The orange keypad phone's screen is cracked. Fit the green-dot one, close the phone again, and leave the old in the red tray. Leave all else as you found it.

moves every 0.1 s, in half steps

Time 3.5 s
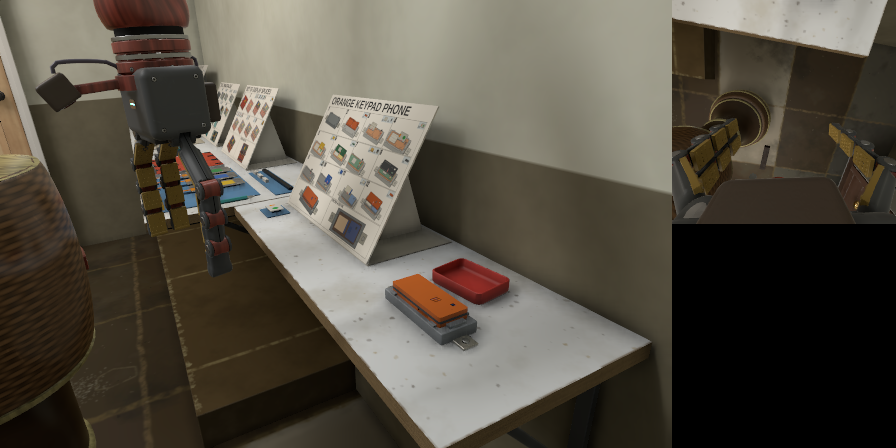C521 R460545351499600500562501421132e399393375

R498496501
B504496500
B512487500
B522477500
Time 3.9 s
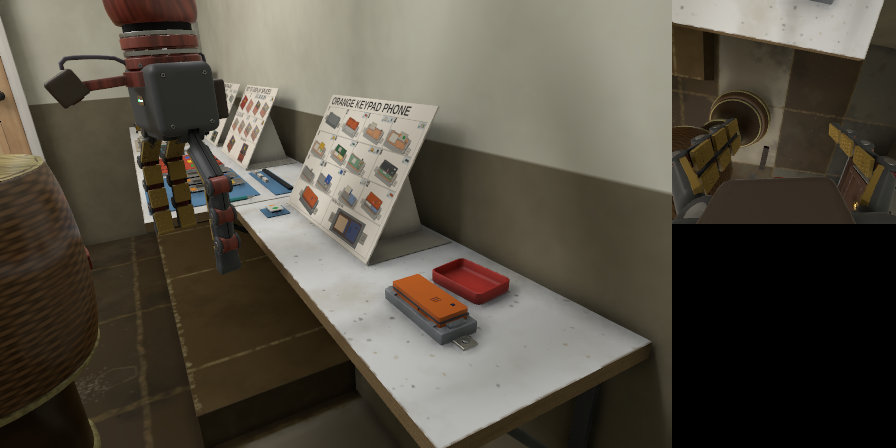C521 R464544350500600500562500421132e403393374

B529471500
B530469501
B525474501
B516484500
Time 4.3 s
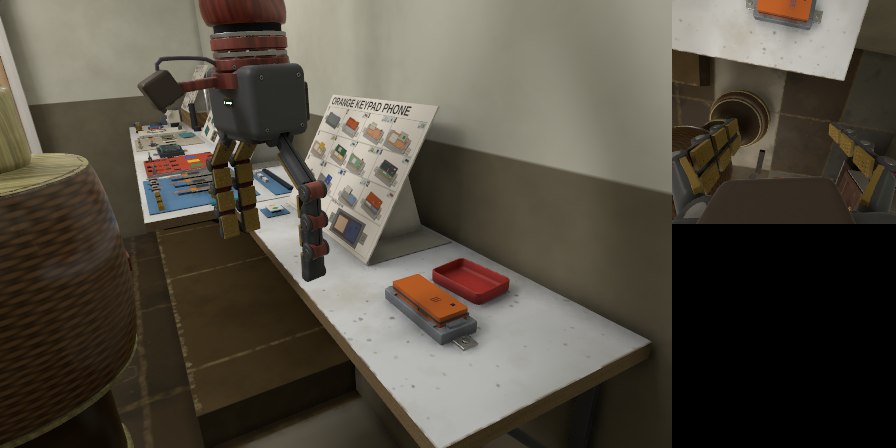C521 R482545348498600500562501422132e420393372

hold
hold
hold
hold
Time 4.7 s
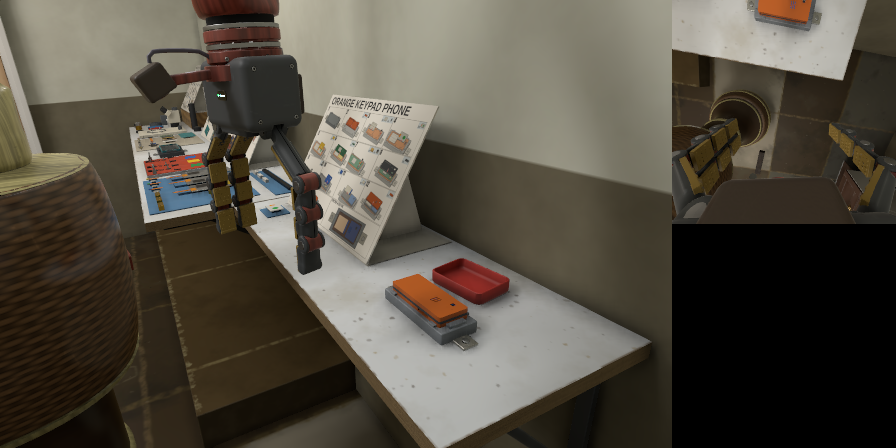C521 R480544348500600500562500421132e420393372

hold
R502500499
hold
hold
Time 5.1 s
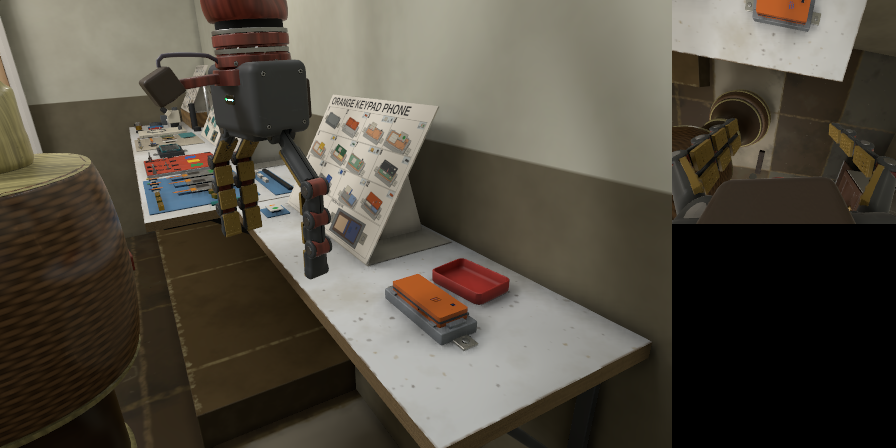C521 R481545348499600500562501421132e421393372

R510502509500514500460
R523508517500528500460
R532510523500536500460
R532510523500536500500
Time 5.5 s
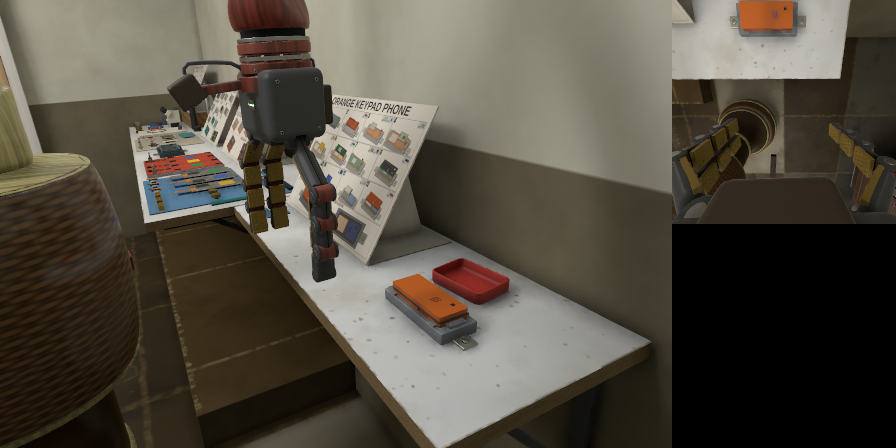C521 R487547352499600500544501410132e425395373

R530510523501536497500
R527510522501536497460
R529508521499538498460
R532508523500538500460
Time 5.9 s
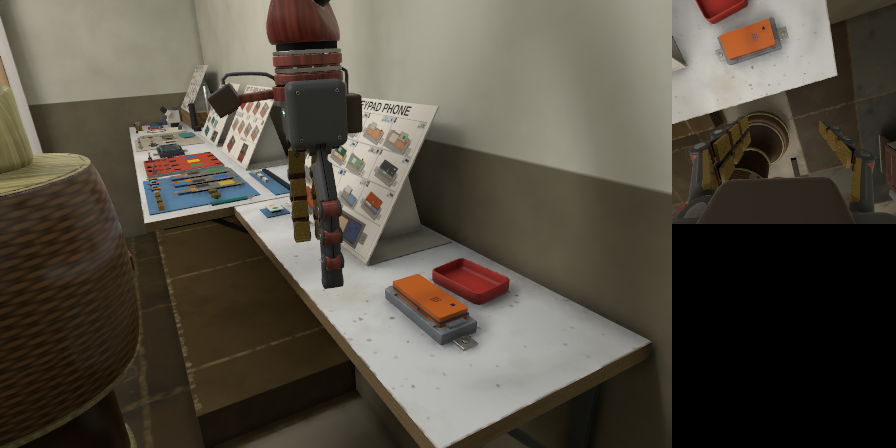C521 R494550356499600500518500402104e430398374

R532510523502536499461
R530510523501536497500
R527510522499538498500
R527508522499538498500
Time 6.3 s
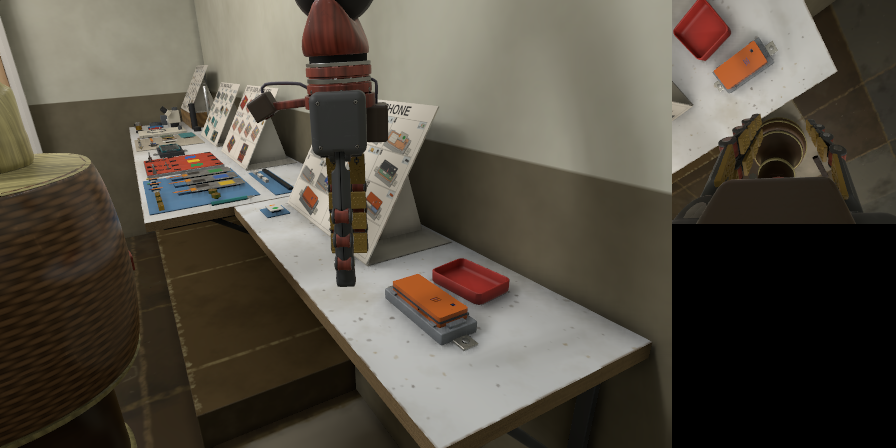C521 R501553361499600500490500401070e435402376

R530508523502536499500
R532510523502536499500
R532510523499536498500
R530510523499538498500
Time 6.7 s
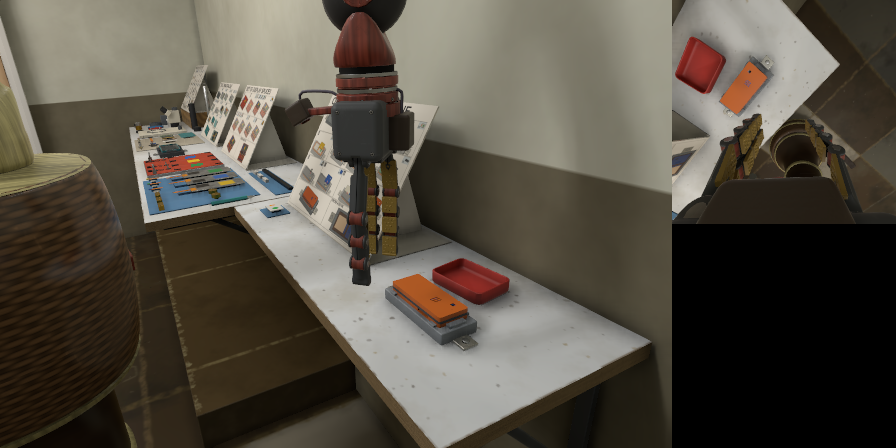C521 R508555366499600500463500407070e441405378

R530508523501538497500
R529508521502536499500
R531508521500536500500
R530510523499538498500
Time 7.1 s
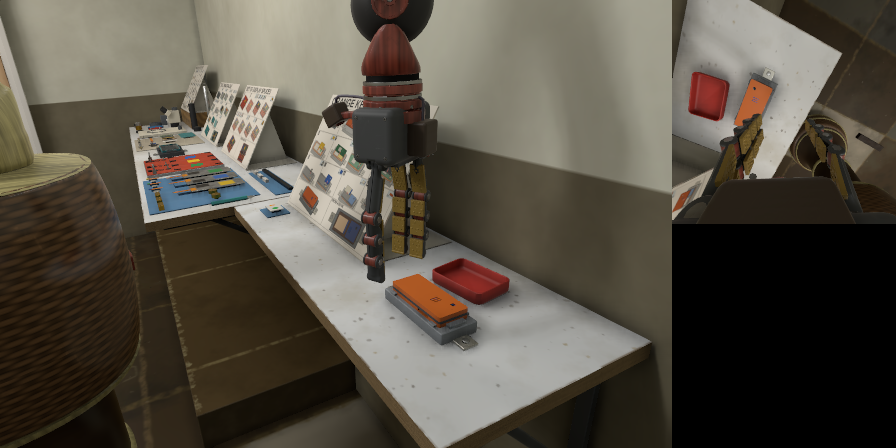C521 R515558370499600500439500421070e446409380

R530510523499538498500
R530510523501538497500
R529510521502536499500
R529508521500536500500
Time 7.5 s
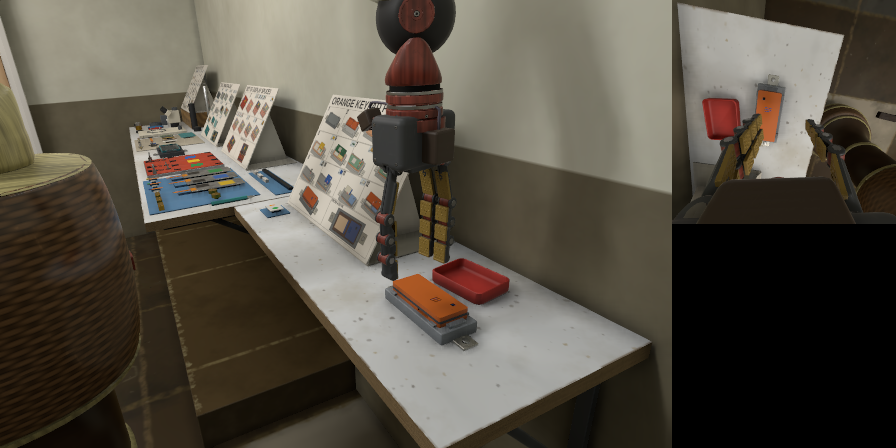C521 R522561375499600500419500441070e450414383

R529508521499536498500
R526506520501532497500
R513504512501520497500
hold
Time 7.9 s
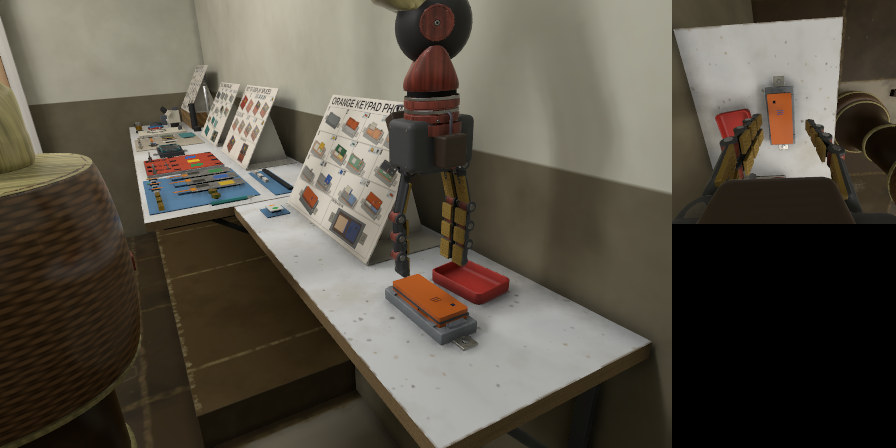C521 R527563379500600500409500458070e454417385

R496496501500500500500
hold
hold
hold
hold
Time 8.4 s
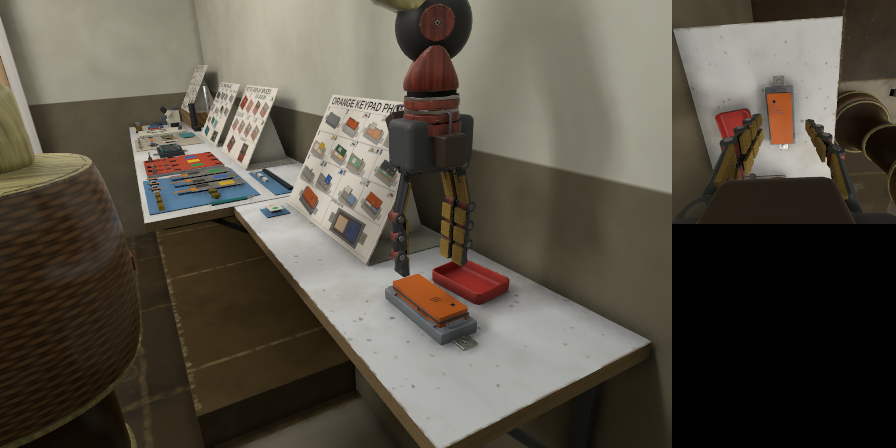C521 R527563379500600500409500458070e454417385

R496494499
R494494500
hold
hold
hold
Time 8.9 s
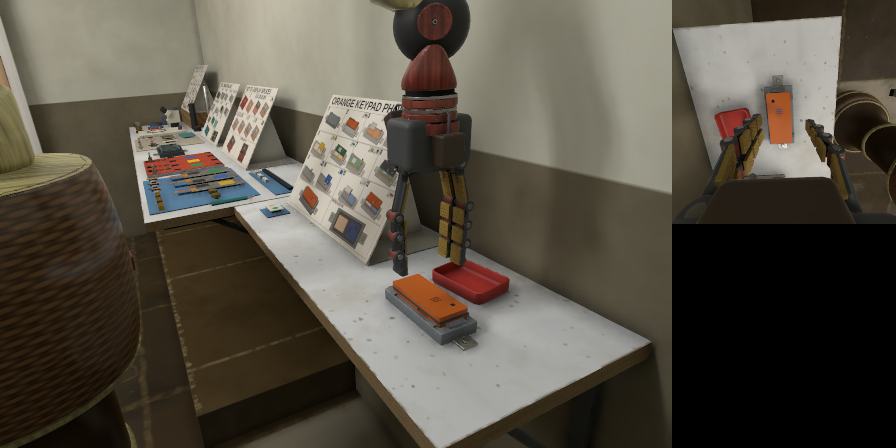C521 R526563379500600500409500457070e453417385

R499512504500500500488
R501530508500498500500
R503550514
R504556516499498498500
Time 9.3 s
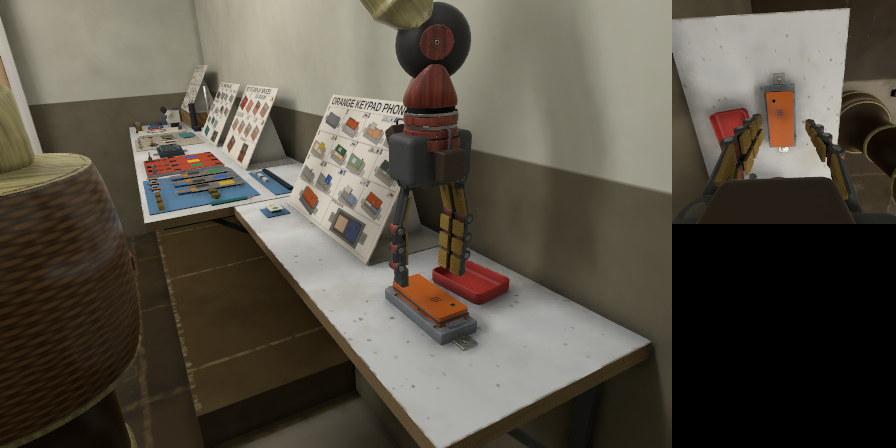C521 R527569380499600500410500457070e457422386

R502546510499498498500
R497528503
R498510501
hold
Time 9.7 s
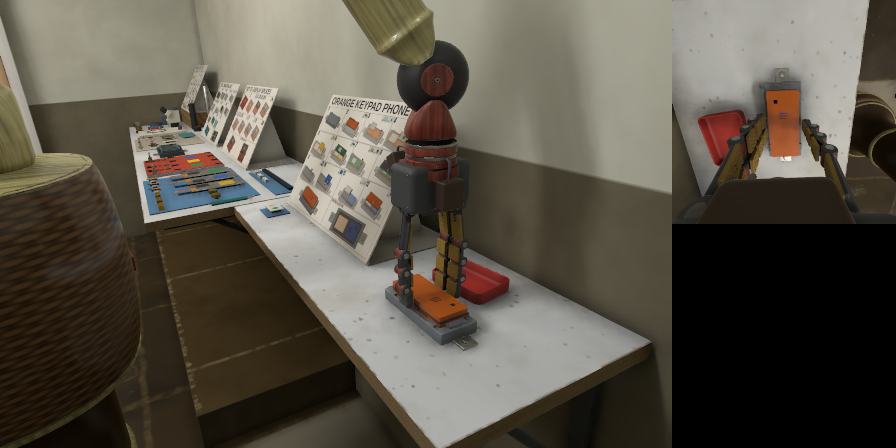C521 R527577382500600500410500456058e460427386

hold
R498496501500500500482
hold
hold
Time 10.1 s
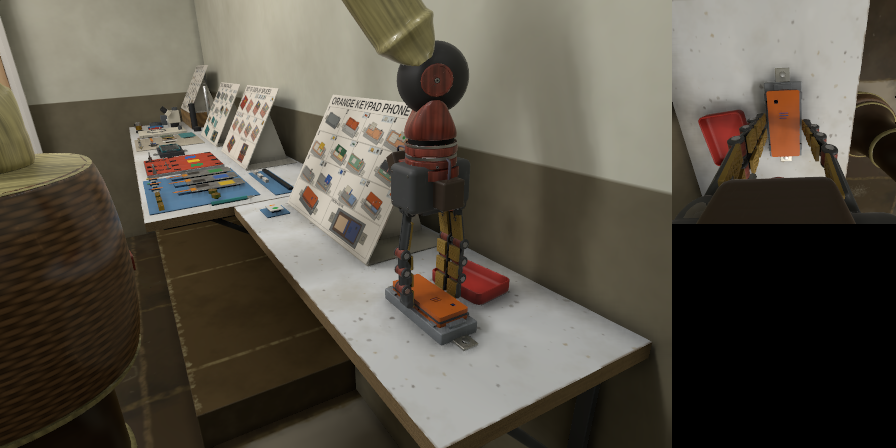C521 R527577382500600500410500456058e460427386

hold
hold
hold
hold
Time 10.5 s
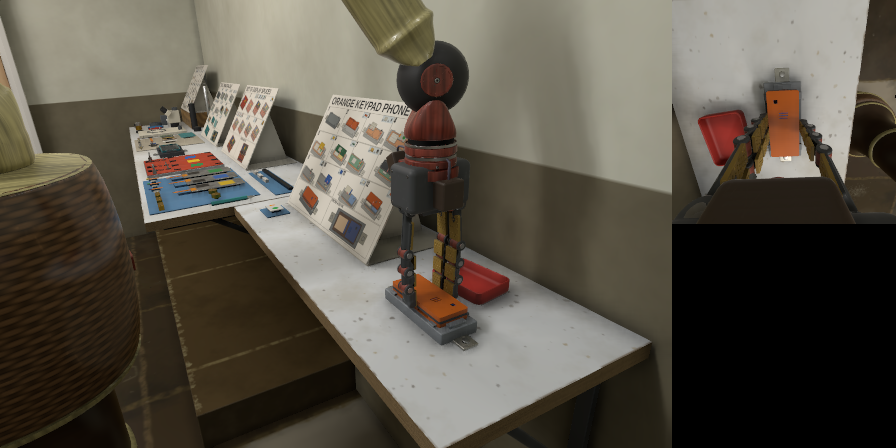C521 R527577382500600500410500456048e460427386

hold
hold
R498496501501500497490
hold
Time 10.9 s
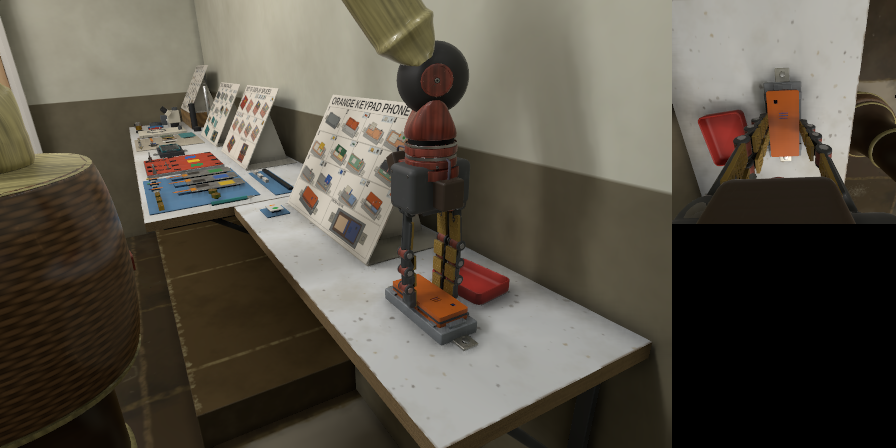C521 R527577382500600500410500456047e460427386

R498492501500500500500
R498488501
R498482501
R498478501
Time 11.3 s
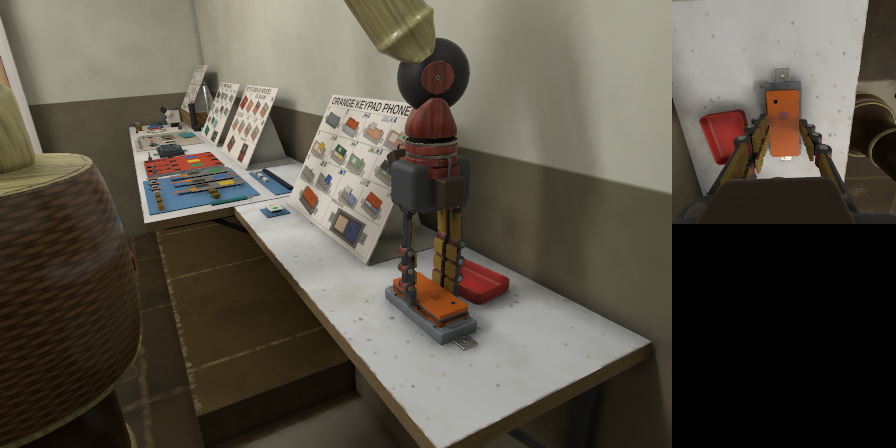C521 R527576382500600500410500456047e459426386

R496480499
R497480497
R497482486
R494488470
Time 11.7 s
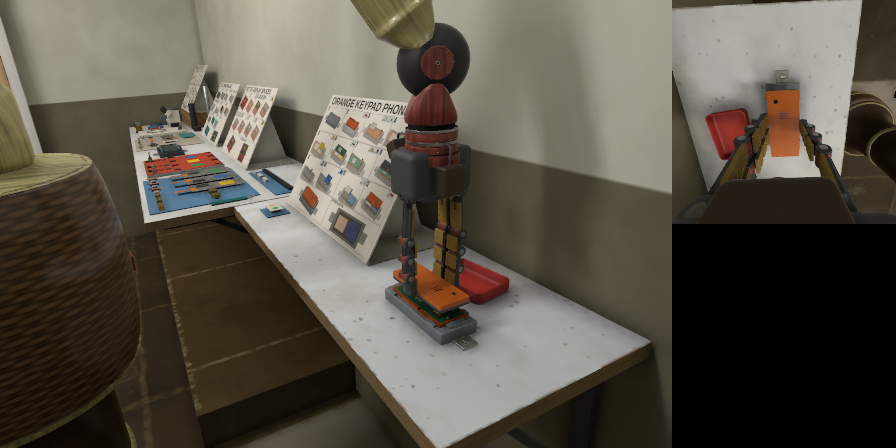C521 R527572381500600500410500456047e458423386

R488492445
R485494423
R482496409
R482496404
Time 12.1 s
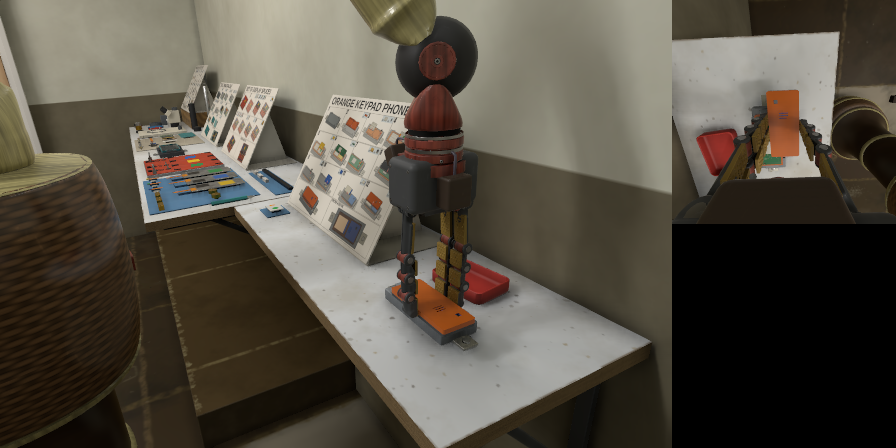C521 R525572366500600501410500456047e456423377

R482500404
R485508412
R489530440
R494550472
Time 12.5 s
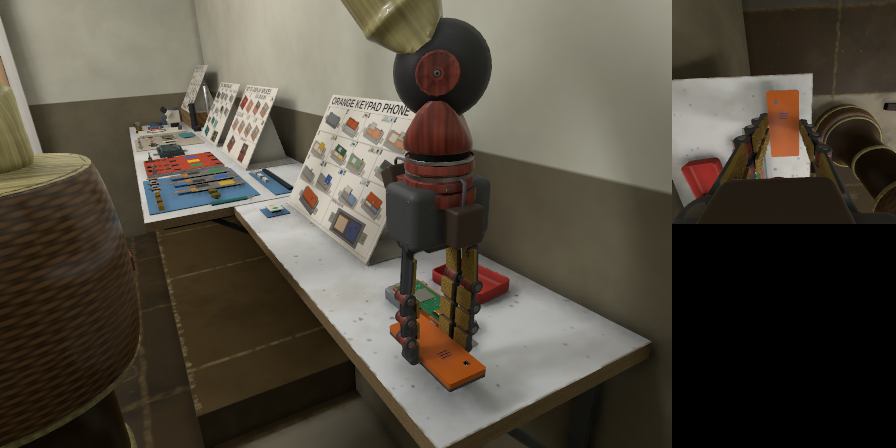C521 R522575348500600501410500456047e456426367

R496548495
R496530501
R498508501
R496500499
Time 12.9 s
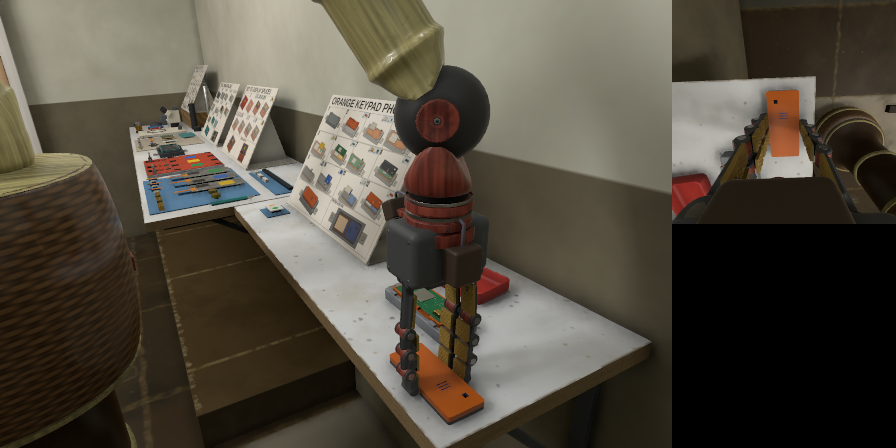C521 R522583347500600500410500456047e459431366

hold
hold
hold
R498496501500500500510
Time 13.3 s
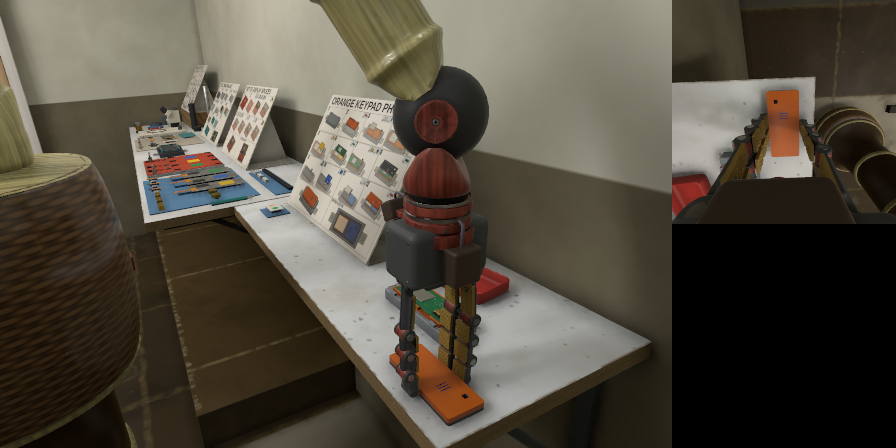C521 R522583347500600500410500456047e459431366

R498496501500500500509
hold
hold
hold
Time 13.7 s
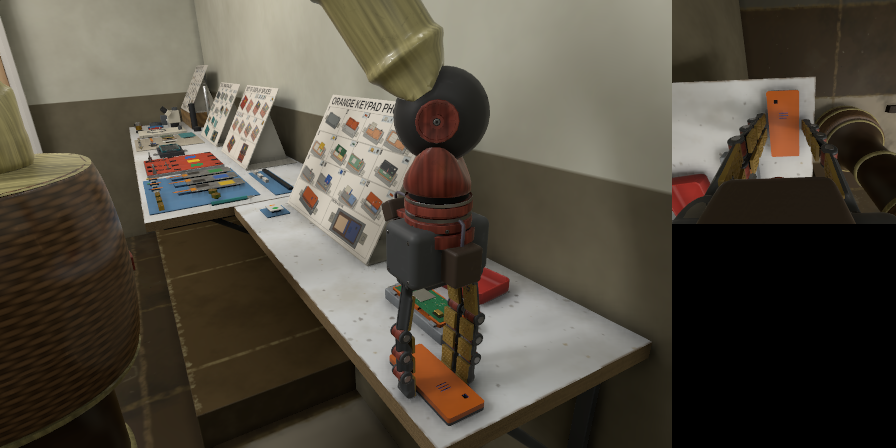C521 R522583347500600500410500456056e459431366

hold
R496492501
R496482501
R498470501
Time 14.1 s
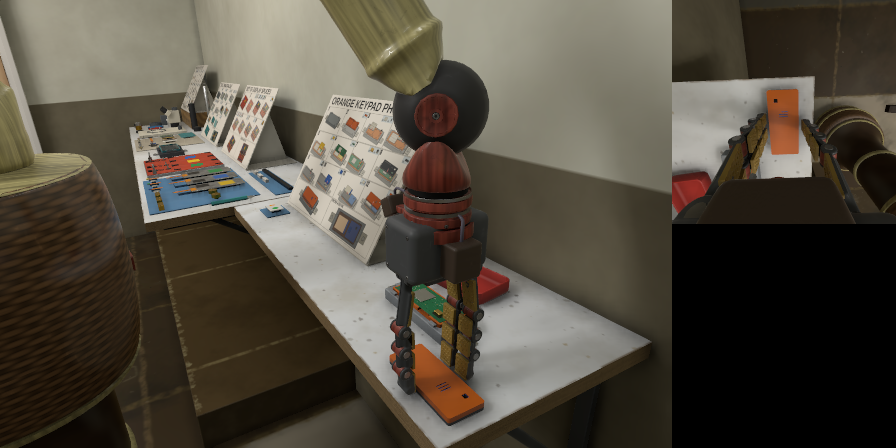C521 R522581347500600500410500456056e458430366

R499462503
R500460513504500501491
R505464538513500502500
R512472562525498504500
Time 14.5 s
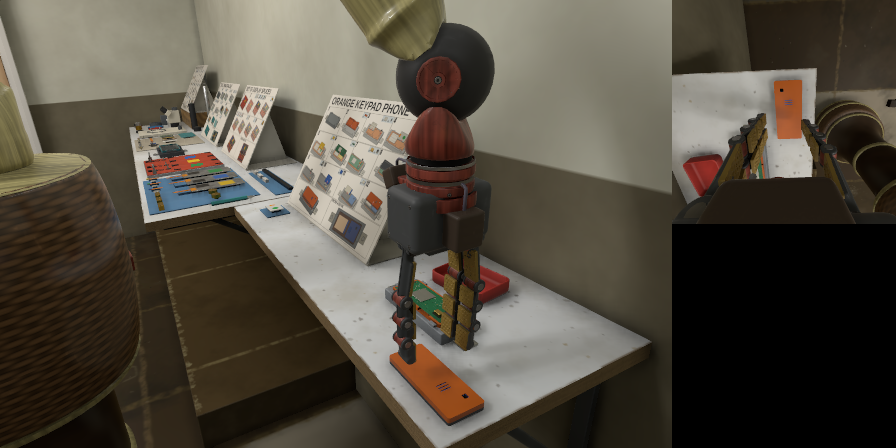C521 R523574353499600506410502456054e456426367

R516482579530498506500
R518490585534498507500
R517492587534498507500
R515490577531498504500
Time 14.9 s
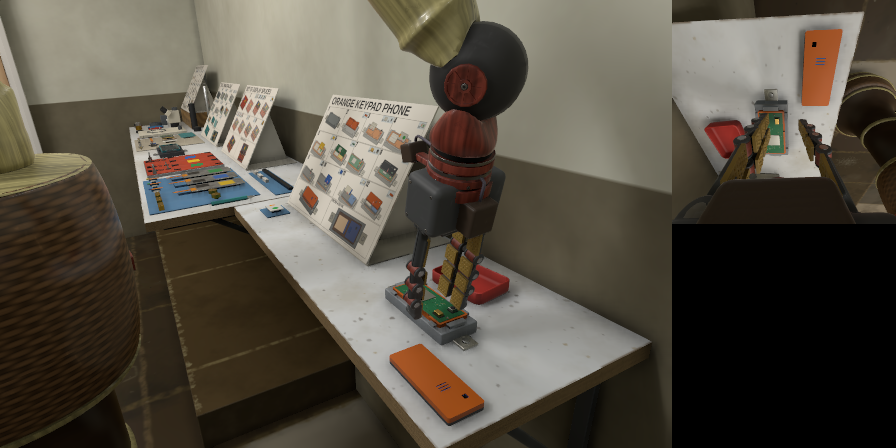C521 R527572370494596528411507455047e459429369

R509492560525498504500
R506494540518500502500
R501496521
hold
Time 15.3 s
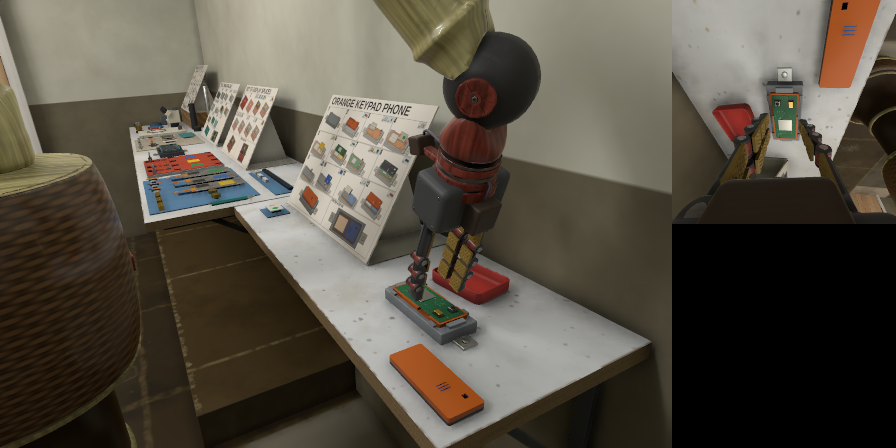C521 R529571377492592537411510456047e462432369

R496496501502500499500
hold
hold
R498510501
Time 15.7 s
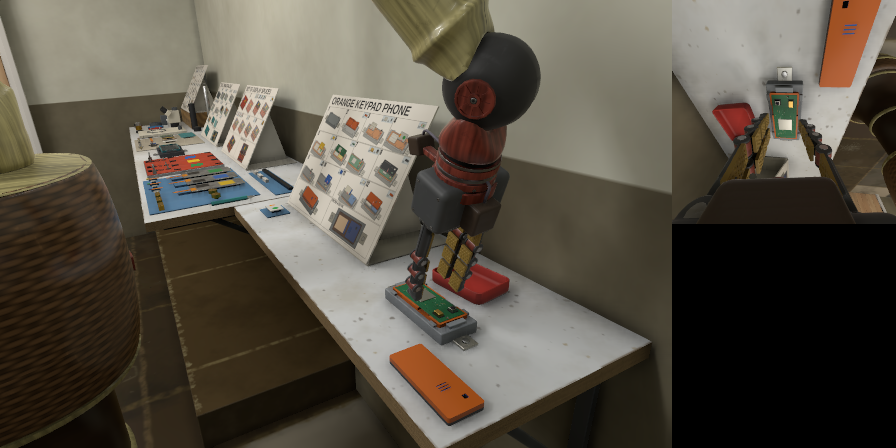C521 R529572377493592538411511456047e462433369

R498520501
R498524501
R500516500
R498508501
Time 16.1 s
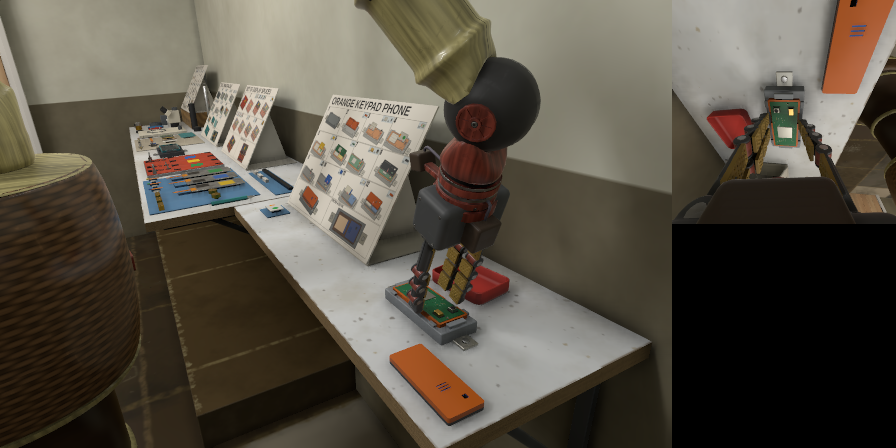C521 R529577377492592538411511456047e463436369

hold
hold
R498496501500500500487
hold
hold
